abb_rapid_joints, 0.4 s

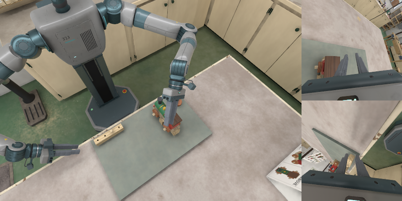R joints 46 77 -63 111 -63 42 89, 536 -309 75, 27 72 -64, -91 -2 -41, 30. L joints 70 47 -60 105 74 -58 -111, 731 150 229, 52 -55 -65, 4 -75 67, 30. Torso joints 803. Base. Camera 937 -65 1008, -40 24 -88, 55 83 -3
T_ROB_R: MoveAbsJ [45.8,76.6,-63.2,111.1,-62.9,41.9,89.5], vmax, fine, tool0;
T_ROB_R: g_MoveTo 30.3;
T_ROB_L: MoveAbsJ [69.6,46.6,-60.2,104.9,73.7,-58.2,-111.2], vmax, fine, tool0;
T_ROB_L: g_MoveTo 30.1;
Set_torso [803.3];
Set_base [0.0,0.0,0.0];

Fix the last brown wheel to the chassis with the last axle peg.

T_ROB_R: MoveAbsJ [45.7,76.6,-63.2,111.0,-62.8,41.8,89.3], vmax, fine, tool0;
T_ROB_L: MoveAbsJ [70.8,39.7,-67.9,117.7,55.7,-64.3,-106.2], vmax, fine, tool0;
Set_torso [804.1];
Set_base [0.0,0.1,0.0];
